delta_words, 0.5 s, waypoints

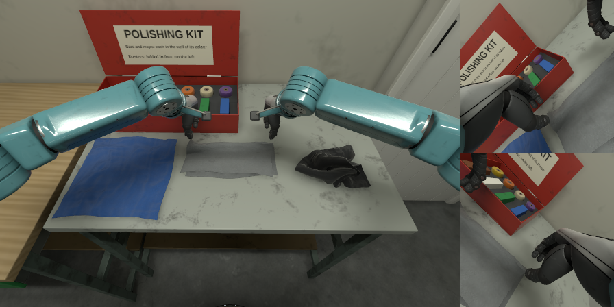R 111 448 440, 0 100 -2, -6 2 100, 27, tips 15 26 124, 21 68 126, 4 68 125. L -107 448 441, 0 100 -2, -8 -2 -100, 27, tips 15 -25 124, 21 -67 125, 4 -68 125. Base. Head 0 52. Camera 1353, 0 78 62, 100 0 0

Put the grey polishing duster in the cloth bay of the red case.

R up 16 near 3 tipaway 1 close 1t500500500i500500500m500500501 L up 17 near 2 tipaway 1t500500500i500500500m500500500
